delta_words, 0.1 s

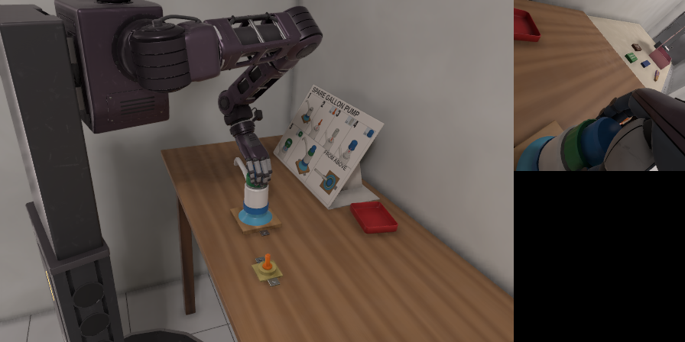R 18 501 920, 0 100 0, 59 0 -81, 49, tips 13 9 104, 18 70 105, 4 70 106, -10 65 102, -23 67 91. Base. Camera 637, 2 47 88, 100 -3 0

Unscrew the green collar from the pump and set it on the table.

R up 3 cw 1 close 15t500505500i500497500m500498500r500500500l500501500 B500500500
